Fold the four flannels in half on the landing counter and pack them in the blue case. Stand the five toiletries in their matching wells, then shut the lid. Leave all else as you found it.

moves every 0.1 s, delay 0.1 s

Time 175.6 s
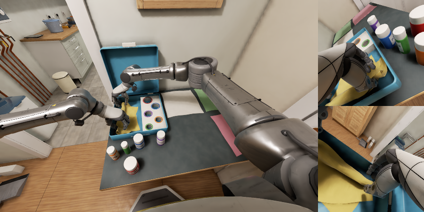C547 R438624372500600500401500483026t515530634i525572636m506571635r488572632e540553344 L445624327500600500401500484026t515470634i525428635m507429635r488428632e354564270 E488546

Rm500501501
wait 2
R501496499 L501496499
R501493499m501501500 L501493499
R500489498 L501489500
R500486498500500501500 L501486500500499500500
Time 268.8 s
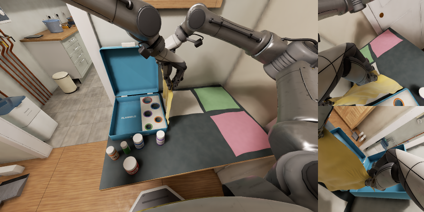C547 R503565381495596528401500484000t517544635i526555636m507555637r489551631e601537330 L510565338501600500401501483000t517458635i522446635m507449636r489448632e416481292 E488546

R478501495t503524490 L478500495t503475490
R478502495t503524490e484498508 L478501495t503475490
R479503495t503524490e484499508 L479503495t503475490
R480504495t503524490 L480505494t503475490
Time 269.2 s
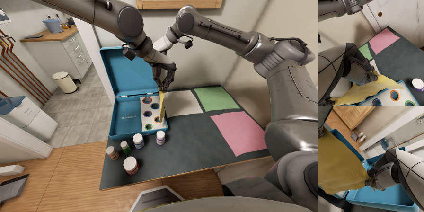C547 R493566380495596527401500484000t517544635i526555636m507555637r489551631e595537333 L501565336501600500401501483000t517458635i522446635m507449636r489448632e407482290 E488546

R479507495t503524490 L480506495t503475490
R479507495t503524490 L479508496t503475490
R479507495t503524490 L479508496t503475490e486505495
R480507495t503524490 L479507495t503475490
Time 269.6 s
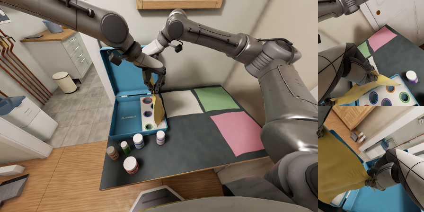C547 R485569379495596527401500484000t517544635i526555636m507555637r489551631e589538336 L492569335500600500401500483000t517458635i522446635m507449636r489448632e400484287 E488546

R481506495t503524490 L480506495t503475490
R480506495t503524490 L480507495t503475490
R480507495t503524490 L480508495t503475490
R480508495t503524490 L481509495t503475490
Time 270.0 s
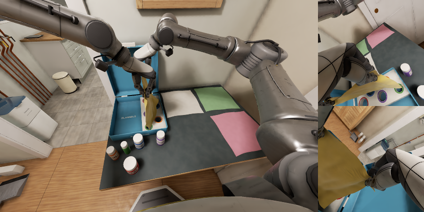C547 R476572377495596527401500484000t517544635i526555636m507555637r489551631e583540339 L483572333500600500401500483000t517458635i522446635m507449636r489448632e393486284 E488546

R480508496t503524490 L481508496t503475490
R481508495t503524490e483502505 L481508496t503475490e487506495
R481508495t503524490 L481508495t503475490
R481508495t503524490 L481507495t503475490
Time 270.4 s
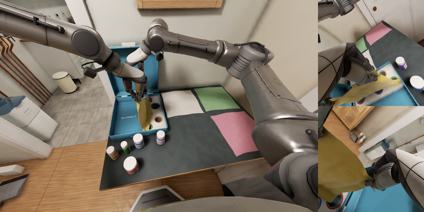C547 R467576376495596527401500484000t517544635i526555636m507555637r489551631e576541341 L475576332501600500401501483000t517458635i522446635m507449636r489448632e387489281 E488546

R481508495t503524490 L481508495t503475490
R481508496t503524490 L480508496t503475490
R481508496t503524490 L481509496500500501500t503475490
R481508495t503524490 L481509495t503475490
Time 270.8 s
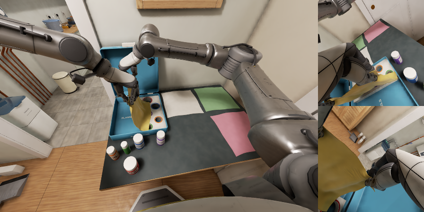C547 R459580374495596528401500484000t517544635i526555636m507555637r489551631e569543343 L466580330501600500401501483000t517458635i522446635m507449636r489448632e380492278 E488546

R482508495t503524490 L482508495t503475490e488508494
R482509495t503524490 L482509495t503475490e489508494
R482509495t503524490 L482509496t503475490e489509494
R483510496t503524490 L482510496t503475490
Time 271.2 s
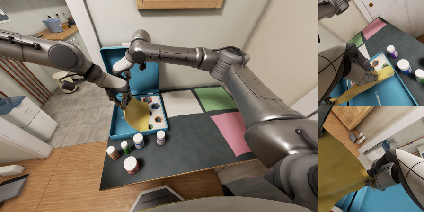C547 R450584373495596528401500484000t517544635i526555636m507555637r489551631e561546344 L458584329500600500401500484000t517458635i522446635m507449636r489448632e374495274 E488546

R483510496t503524490 L483510496t503475490
R483511496t503524490 L484511496t503475490
R483511496t503524490 L484511496t503475490
R484512496t503524490 L484512496t503475490
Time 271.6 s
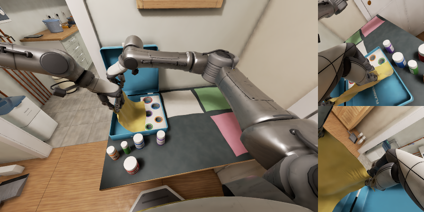C547 R442589371496596527401500484000t517544635i526555636m507555637r489551631e554549345 L450589328500600500401500484000t517458635i522446635m507449636r489448632e369499271 E488546

R486513496t503524490 L485513496t503475490e492509497
R488513497t503524490 L488513497t503475490e494508499
R490512496t503524490 L491512497t503475490e495508500
R493509497t503524490 L493510497t503475490e497507501
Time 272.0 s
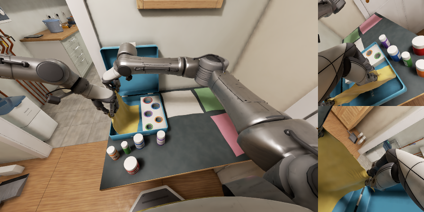C547 R435596370496596527401500484000t517544635i526555636m507555637r489551631e548552344 L443595326500600500401500484000t517458635i522446635m507449636r489448632e365503268 E488546

R496506498t503524490 L495507498t503475490e498505501
R499503499t503524490 L498503499t503475490
Rt503524490 Lt503475490
R501499499t503524490 Lt503475490
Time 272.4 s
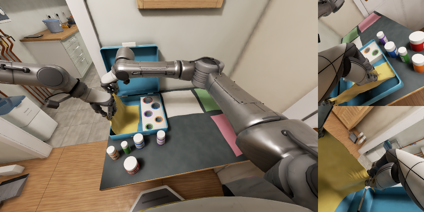C547 R433599370495596528401500484000t517544635i526555636m507555637r489551631e546554344 L440598326500600500401500484000t517458635i522446635m507449636r489448632e364505268 E488546

Rt503524490 Lt503475490
Rt503524490 Lt503475490
Rt503524490 Lt503475490
Rt503524490 Lt503475490
R503499499t503524490 L503499499t503475490
Rt503524490 Lt503475490
Rt503524490 Lt503475490
